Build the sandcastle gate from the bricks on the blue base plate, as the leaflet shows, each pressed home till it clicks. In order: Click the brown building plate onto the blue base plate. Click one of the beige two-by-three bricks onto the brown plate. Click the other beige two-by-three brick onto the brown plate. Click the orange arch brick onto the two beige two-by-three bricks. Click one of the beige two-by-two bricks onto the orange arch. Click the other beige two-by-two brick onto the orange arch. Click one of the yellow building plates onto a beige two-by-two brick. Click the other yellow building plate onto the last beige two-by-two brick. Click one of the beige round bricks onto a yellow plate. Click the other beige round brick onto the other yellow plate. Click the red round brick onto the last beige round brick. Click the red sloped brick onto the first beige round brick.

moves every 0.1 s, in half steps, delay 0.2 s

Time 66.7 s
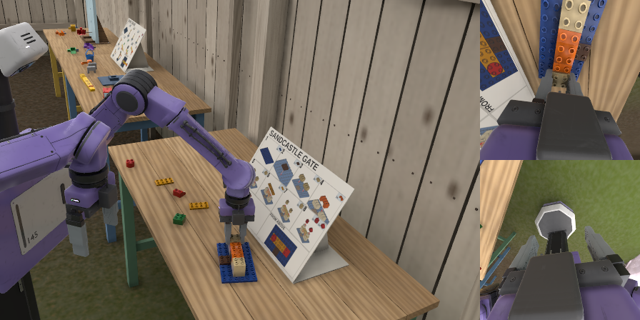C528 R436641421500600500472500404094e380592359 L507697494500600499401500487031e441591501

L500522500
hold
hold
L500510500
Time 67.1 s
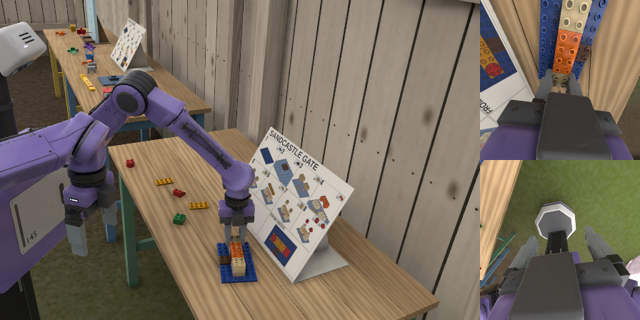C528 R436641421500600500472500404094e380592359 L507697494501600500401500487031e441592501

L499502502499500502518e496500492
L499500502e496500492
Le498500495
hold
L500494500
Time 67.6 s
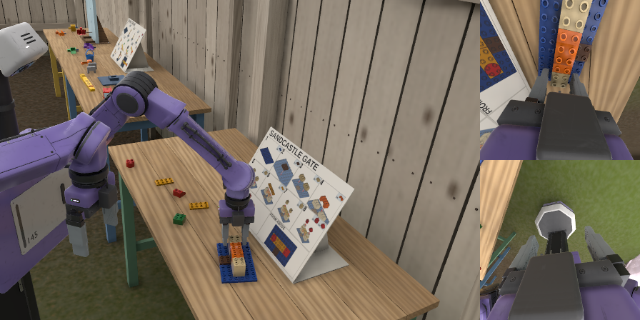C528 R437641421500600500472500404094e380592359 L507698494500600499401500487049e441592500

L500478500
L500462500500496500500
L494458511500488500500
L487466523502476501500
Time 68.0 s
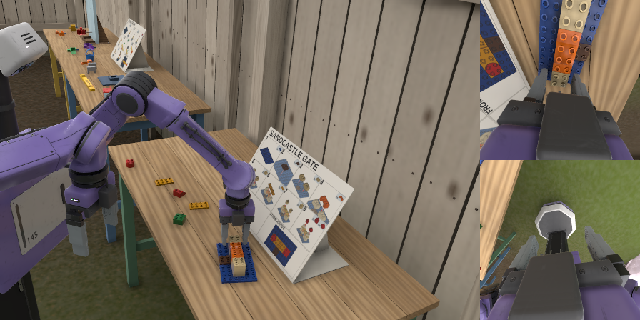C528 R436641421500600500472500404094e380592359 L507695494500600499401500487049e439591501

L479480539502464501500
L473488550500456500500
L469496557500454500500
L467498560500452500500
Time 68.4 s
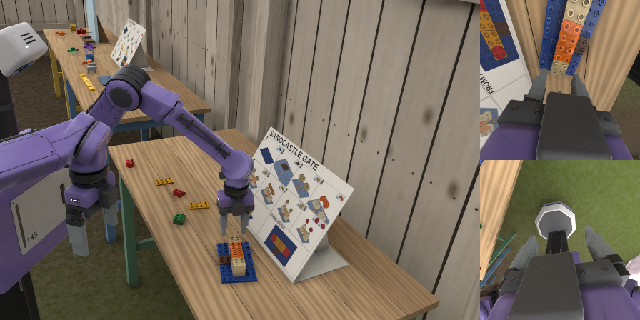C528 R436641421500600500472500404094e380592359 L506690498500600500403500475049e436588501

L468502559500452500500
L468502559500452500500
L468502559502454501500
L468502559502454501500e486492497
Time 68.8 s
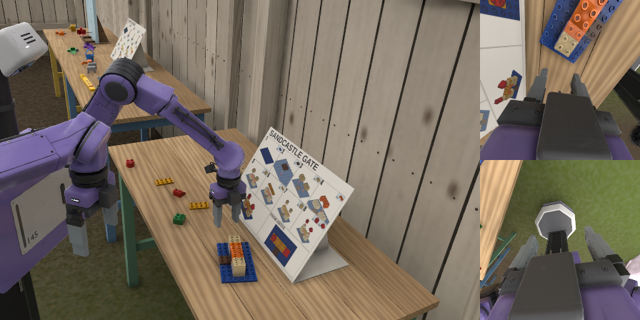C528 R436641421500600500472500404094e380592359 L500690508500600499415500448049e433585503

L466502558500452500500e488494498
L468502559500452500500
L467502560500452500500
L467504560502452501500
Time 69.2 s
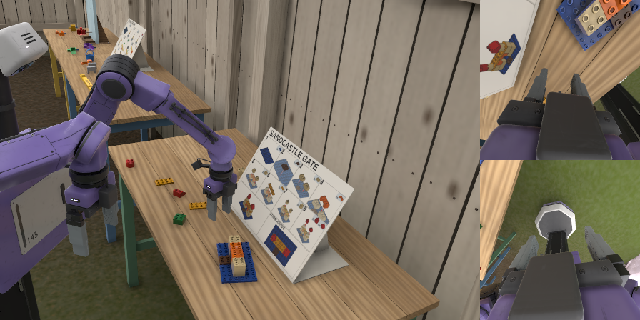C528 R436641421500600500472500404094e380592359 L494690518500600500433500426049e430583503

L465504560502452501500
L468504559500454500500
L468504559500454500500
L468504559500452500500
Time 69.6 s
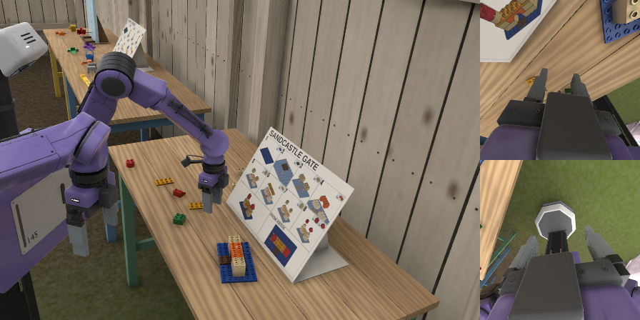C528 R436641421500600500472500404094e380592359 L488691530500600500462500408049e428582505

L468506559502452501500e506502502
L469508557500452500500e508504503
L469514557500454500500
L471518551500456500500
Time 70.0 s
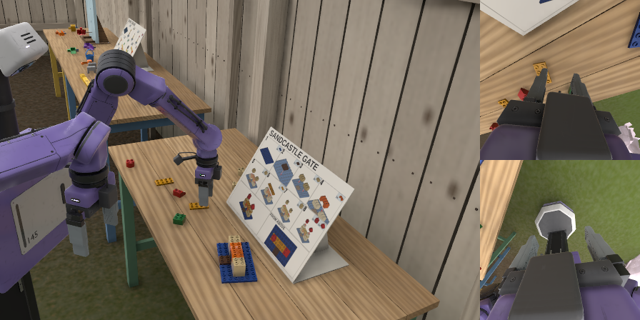C528 R436641421500600500472500404094e380592359 L483691539501600500486500401049e428581506

L477522540501462503500
L486524527502470501500
L493518512
L499510504500494500500
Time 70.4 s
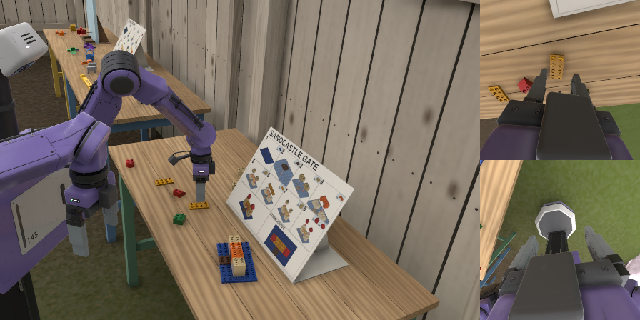C528 R436641421500600500472500404094e380592359 L477695549500600500516500401049e432583508

L500502500
hold
hold
L501512498
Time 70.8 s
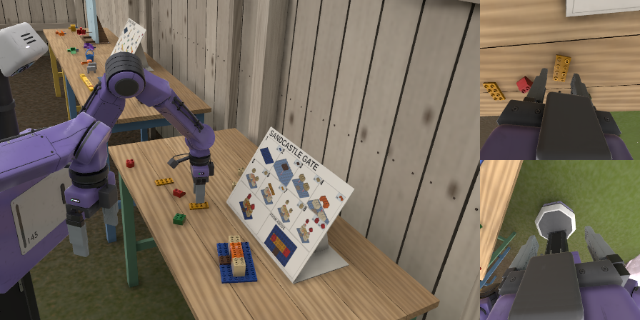C528 R436641421500600500472500404094e380592359 L477697550500600500521500402049e433583509

L501526496
L499538496
L501540498
L500532500
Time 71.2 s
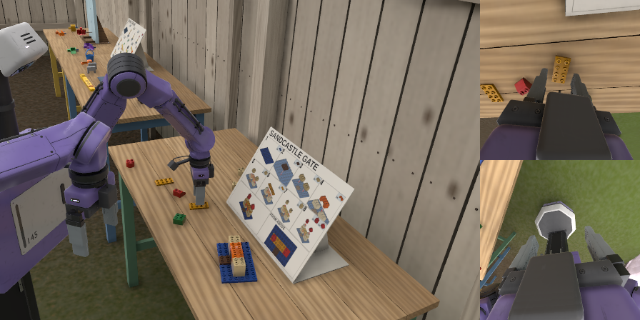C528 R436641421500600500472500404094e380592359 L477700549500600500521500402049e435584510

L500522500
hold
hold
hold
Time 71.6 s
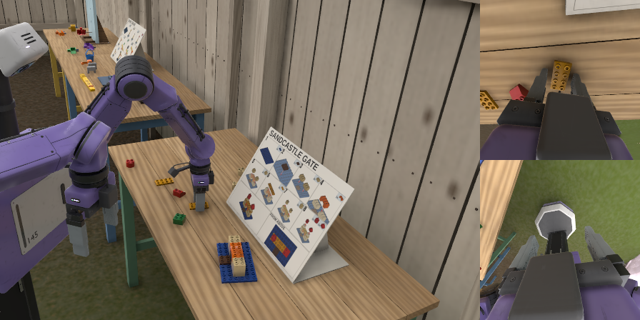C528 R436641421500600500472500404094e380592359 L477705549500600500521500402049e438586512

L500500500500498500460
L500500500500498500460
L500500500500500500460
L500500500500500500490
L500500500500500500490
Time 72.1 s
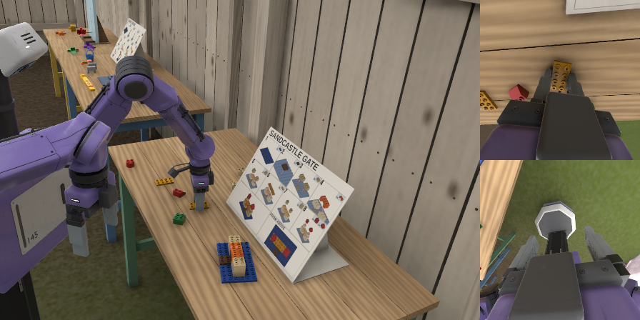C528 R436641421500600500472500404094e380592359 L477705549500600500522500402031e438586512

L500500500500500500490
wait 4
L501482498500506500500
L505468498500514500500
L515464488500522500500
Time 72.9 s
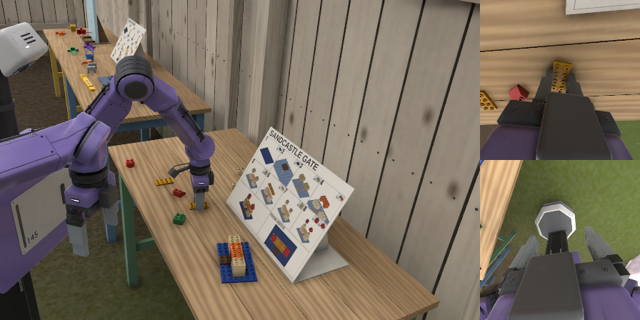C528 R436641421500600500472500404094e380592359 L477705549500600500520500402031e438586512

L527480480500526500500
L538504465500534500500e511510487
L542524454500538500500
L533518438500544500500
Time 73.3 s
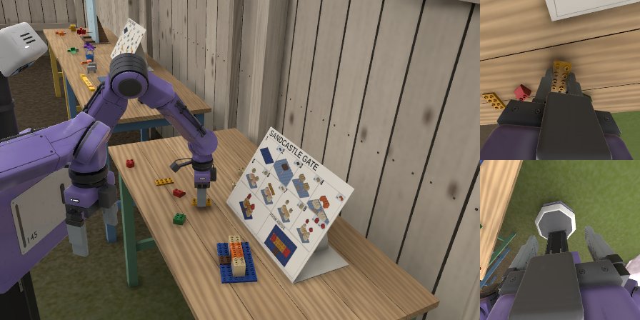C528 R436641421500600500472500404094e380592359 L481700546500600500505500400031e436585510

L519502426500544500500
L500484419500544500500
L489476419500544500500
L495478420500546500500
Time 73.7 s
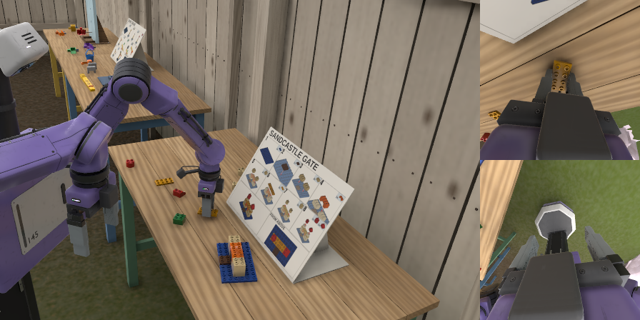C528 R436641421500600500472500404094e380592359 L485702534500600501478500402031e435585506

L511480419498546499500
L524482417497546501500
L533480416497546501500e493498495
L538480418500546500500e499502496
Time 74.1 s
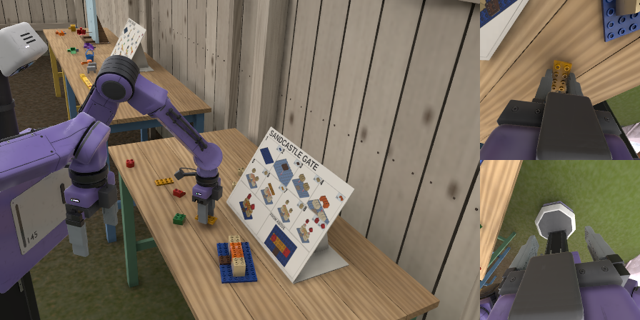C528 R436641421500600500472500404094e380592359 L486698520500600500452500412031e430583502

L540478419500548500500
L542480421500546500500e511504504
L542480421498548499500e516506510
L543480422498546499500
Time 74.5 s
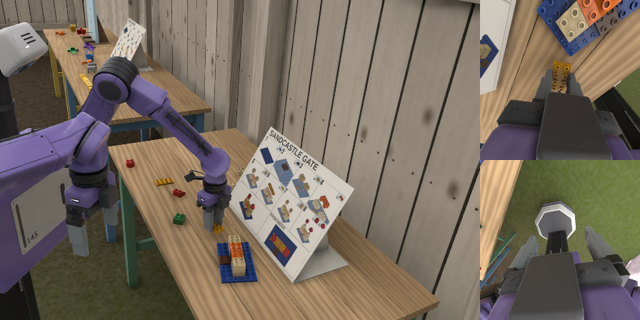C528 R436641421500600500472500404094e380592359 L493694505500600501429500430031e430584501

L543480422498546499500
L543480422500546500500
L542482421500546500500
L543484422500546500500
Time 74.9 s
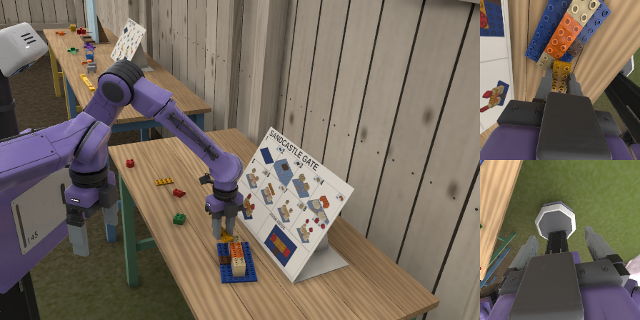C528 R436641421500600500472500404094e380592359 L501691491500600501412500453031e434586501

L542488426498544499500
L536496437498538499500
L527504450498530499500
L515510471500518500500
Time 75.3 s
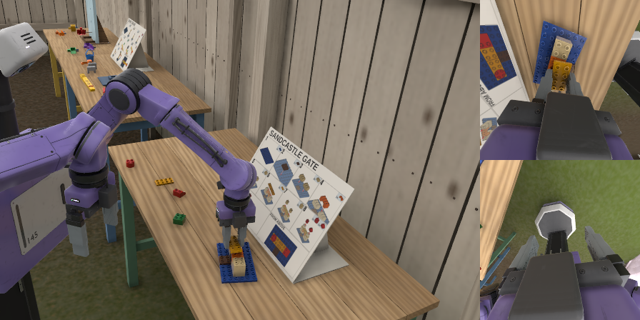C528 R436641421500600500472500404094e380592359 L508688478500600500402500479031e439591499

L507512488
L501510498
L500506500
hold
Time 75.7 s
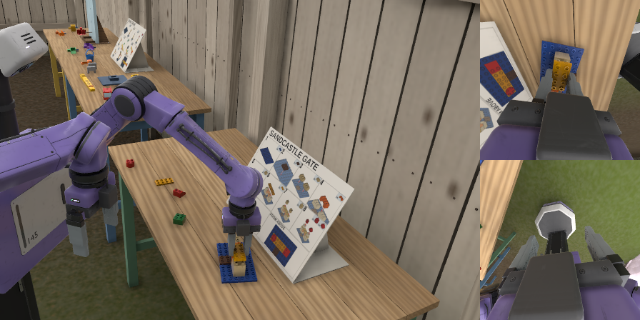C528 R436641421500600500472500404094e380592359 L510690474500600501401500487031e441594498

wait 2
L499504502
L499506502
L499510502
L499508502
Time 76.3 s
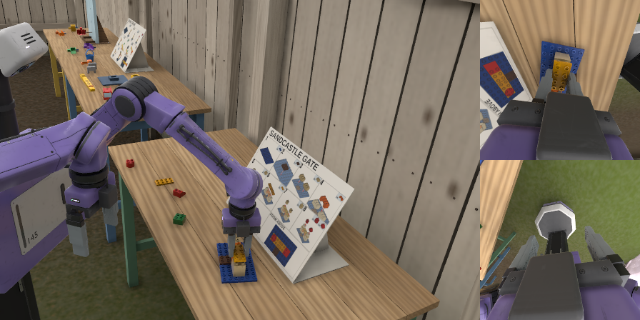C528 R436641421500600500472500404094e380592359 L510691474500600500401500486031e441594498

L500506500
L500504500
L500504500
L500506500
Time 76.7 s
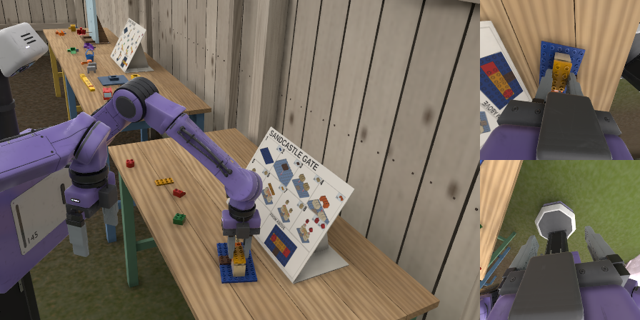C528 R436641421500600500472500404094e380592359 L510692475500600500401500486031e442595498

L500510500
L500516500
L500522500
L500530500500500500500
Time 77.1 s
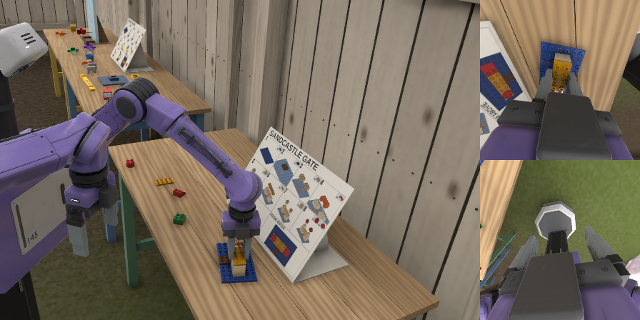C528 R436641421500600500472500404094e380592359 L510693475500600500401500486031e442595498

hold
hold
hold
hold
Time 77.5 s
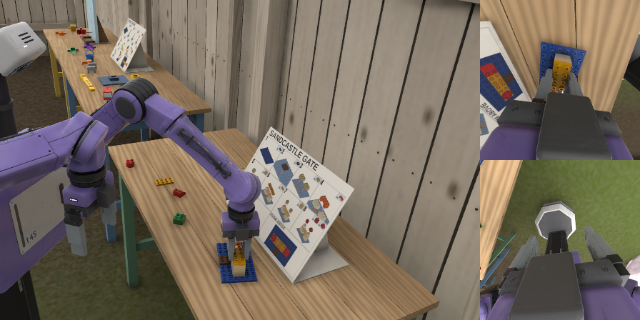C528 R436641421500600500472500404094e380592359 L510694475501600500401501486031e443595497

hold
L500512500
L500502500499500502517
L500500500
hold
L497494501
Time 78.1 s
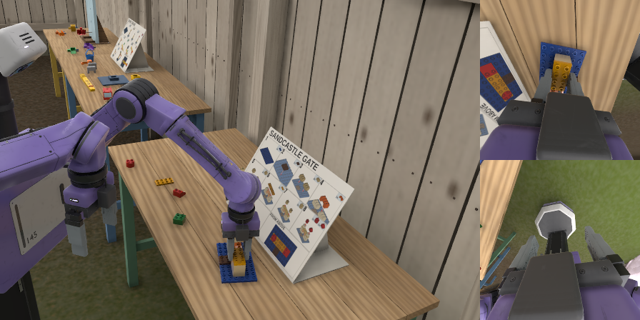C528 R436641421500600500472500404094e380592359 L510695475500600500401500486048e442595498

L497494501
L499484504500498500500
L500472513502494501500
L495470537500486500500e482478508
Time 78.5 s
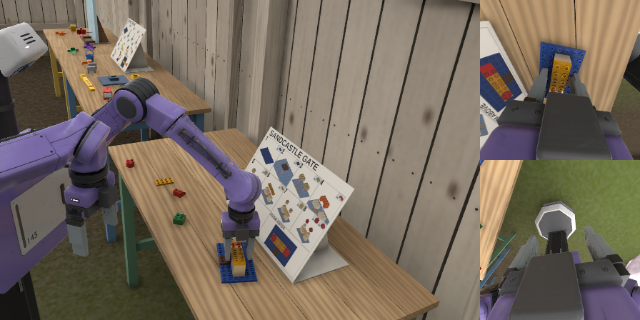C528 R436641421500600500472500404094e380592359 L510694475500600500401500486048e442594498

L490480567500476500500
L482494596500466500500
L478504613500458500500
L469512621500456500500
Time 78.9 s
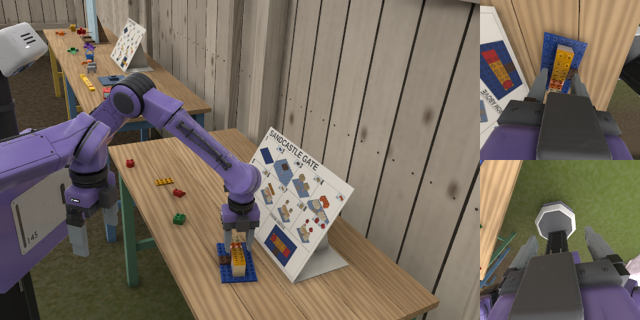C528 R436641421500600500472500404094e380592359 L509689480500600500402500479048e440591499

L460516620500454500500
L451520616502454501500
L446522612502454501500
L440524610502456501500e482484525
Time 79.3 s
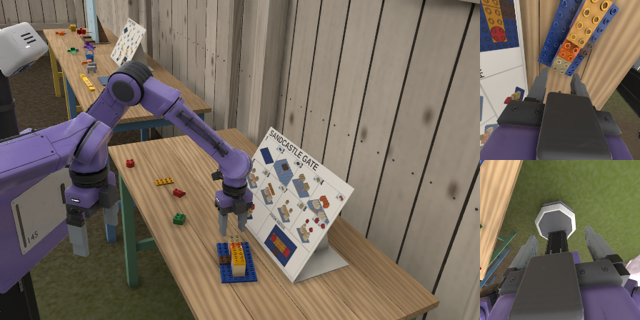C528 R436641421500600500472500404094e380592359 L503691503500600500413500451048e436585508

L439526610500456500500e486486527
L442526611500454500500
L448524613500454500500
L455522618502454501500
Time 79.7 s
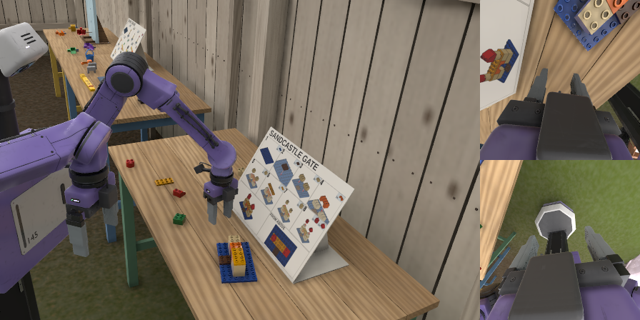C528 R436641421500600500472500404094e380592359 L493696523500600500430500429048e433582513

L462522620502456501500
L468520622502456501500
L472518624502456501500
L472514624502454501500
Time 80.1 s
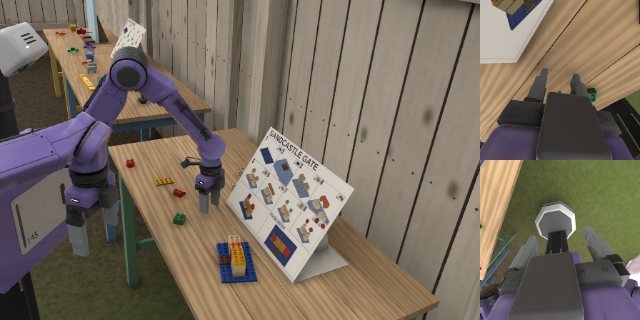C528 R436641421500600500472500404094e380592359 L485700544500600500452500412048e434582522

L470512623500454500500e517514551
L463508623500454500500e513514552
L456504620502454501500
L442496611502454501500
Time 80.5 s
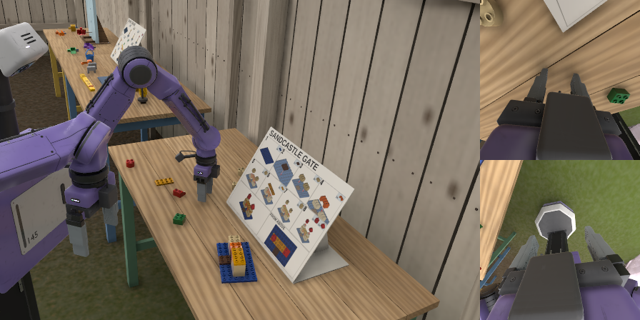C528 R436641421500600500472500404094e380592359 L480702563500600500475500403048e437583530

L426488597502456501500
L408478571500456500500
L392472544502456501500
L384468515502456501500e459470472
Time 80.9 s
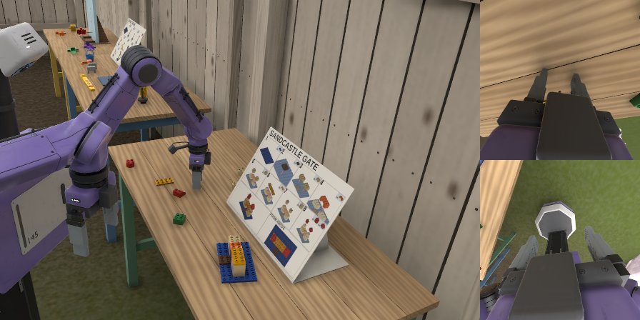C528 R436641421500600500472500404094e380592359 L471702583500600500503500400048e436585539

L388470497502458501500e477476447
L407480487500464500500e495488445
L431494485500472500500e502496460
L461502490e501498481
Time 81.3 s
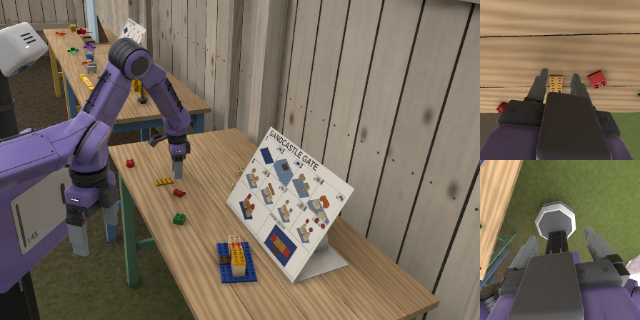C528 R436641421500600500472500404094e380592359 L449697588500600500533500405048e429579534

Le501500492
hold
hold
hold
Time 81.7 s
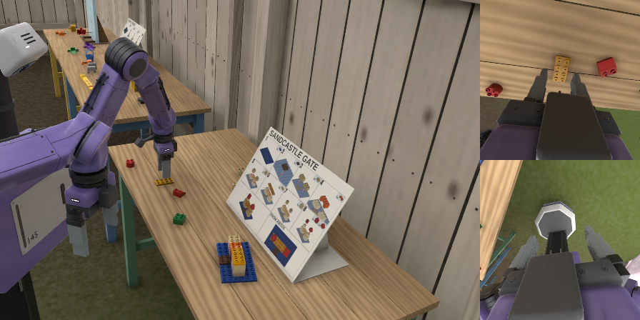C528 R436641421500600500472500404094e380592359 L442696586501600500541500409048e429579532

L499514496
L500528494500498500500
L500540494
L501538498
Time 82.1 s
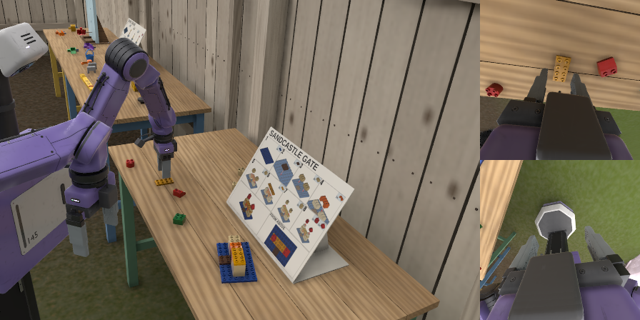C528 R436641421500600500472500404094e380592359 L442698586500600500541500409048e430580533

L500532500
L500522500
hold
hold
